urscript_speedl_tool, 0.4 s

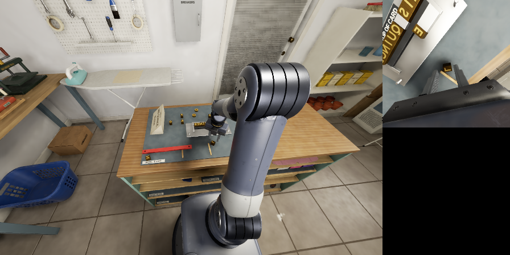R 132 591 442, 0 100 0, 90 0 -45, 38. Base. Head -6 49. Camera 655, 0 75 66, 100 0 0

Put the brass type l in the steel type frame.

speedl(in_tool([-0.008, 0.006, 0.019, 0.00, 0.00, 0.19]), a=5)
rq_move(166)
set_base([0.000, 0.000, 0.000])
set_head([0.00, 0.00])
